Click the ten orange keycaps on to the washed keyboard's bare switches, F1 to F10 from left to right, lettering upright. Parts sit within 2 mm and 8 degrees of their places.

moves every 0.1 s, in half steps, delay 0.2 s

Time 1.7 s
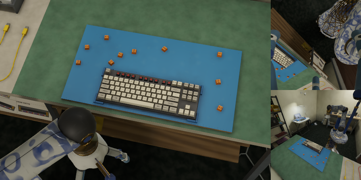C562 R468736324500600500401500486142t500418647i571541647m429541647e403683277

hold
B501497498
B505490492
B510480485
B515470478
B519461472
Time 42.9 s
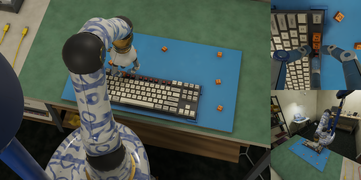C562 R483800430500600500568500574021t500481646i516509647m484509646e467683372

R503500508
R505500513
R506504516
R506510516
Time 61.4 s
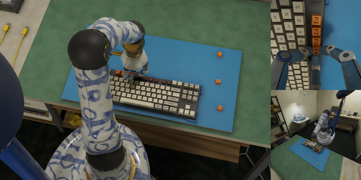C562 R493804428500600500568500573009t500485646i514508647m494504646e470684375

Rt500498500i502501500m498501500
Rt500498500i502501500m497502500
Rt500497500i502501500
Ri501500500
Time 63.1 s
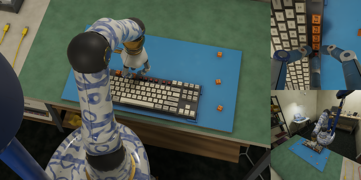C562 R493800428500600500568500573019t500482647i516509647m486508646e470683372

R506500511
R507504514
R507508514
R505510509
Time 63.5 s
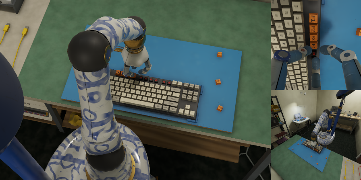C562 R494801430500600500568500573019t500482647i516509647m485509646e470684374

R503514504
R500514500
R501514498
R501516498
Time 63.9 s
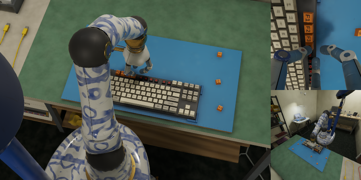C562 R494803431500600500568500573019t500483646i516509647m485509646e470685377

R502520501t500498501
Rt500497502
Rt500496503
Rt500495504
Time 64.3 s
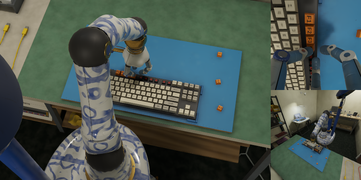C562 R494804431499600499568501573018t500485644i516509647m485509646e470685378

hold
R504514502t500492505i502501500m498501501
R504502502t500491505m498501500
R502488501t500491505
R498484499501502498500t500491504
R491482500501506498500t500498500
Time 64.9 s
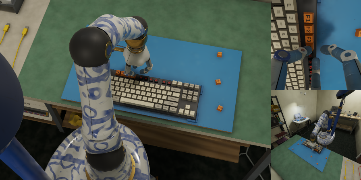C562 R494802431499600499568501573024t500478648i517510647m484510646e470685377

R472482509501520498500t500503497
R447480515500538500500t500505497
R418486519500558500500e459500494
R398496525500574500500
